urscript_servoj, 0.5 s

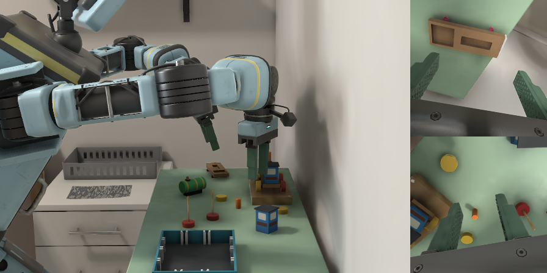R joints 134 27 -100 87 -80 86 -85, 569 -128 104, -1 0 -100, -59 -81 1, 43. L joints 137 57 -105 122 78 -77 71, 505 259 90, 30 3 -95, -7 100 0, 94. Torso joints 306. Base. Camera 307 -1585 509, 10 97 -21, 99 -10 -2
servoj([2.3350, 0.4670, -1.7373, 1.5116, -1.3944, 1.5010, -1.4835]) # right
rq_move(156) # right
servoj([2.3955, 0.9938, -1.8275, 2.1342, 1.3575, -1.3517, 1.2410]) # left
rq_move(37) # left
set_torso([0.306])
set_base([0.000, 0.000, 0.0000])

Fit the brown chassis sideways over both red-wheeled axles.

servoj([2.2399, 0.3286, -1.7551, 1.1966, -1.4363, 1.4529, -1.5603]) # right
servoj([2.3423, 0.9784, -1.8876, 2.1350, 1.2293, -1.2758, 1.3072]) # left
